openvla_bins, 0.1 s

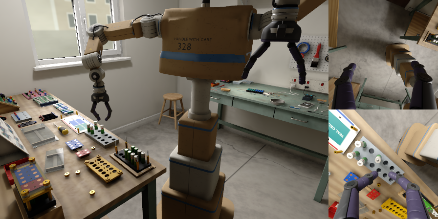R -333 47 1111, 0 93 36, 100 3 -7, 23, tips 0 -20 146, 0 20 147. L 310 -94 590, 0 93 37, -90 -16 40, 126, tips 0 75 146, 0 -74 147. Base. Camera 1371, 0 -93 -36

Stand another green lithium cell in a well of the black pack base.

124 132 135 129 136 131 47 128 128 128 128 128 128 128 128 128 128 128 128 255 128 128 128 128 128 128 128 128 128
